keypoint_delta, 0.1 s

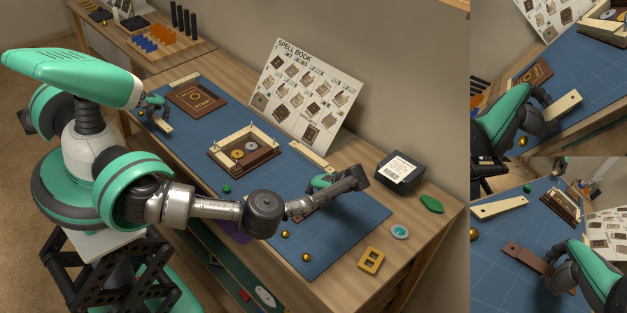R 266 1055 874, 0 100 0, -62 0 78, 26, tips 15 26 124, 24 67 125, 6 67 125, -9 40 64, -21 39 58. L -295 1025 1260, 0 100 0, -77 0 -64, 28, tips 15 -26 124, 24 -69 125, 6 -69 125, -10 -41 63, -22 -39 58. Base. Camera 1081, 0 70 72, 100 0 0

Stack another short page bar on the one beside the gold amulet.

R500500500498500504503500497t500502500i500500499m500500499r500500500l499500501 L517453495504501503497501497t500499500i500500500m500500500r500500500l500500500 B500500500
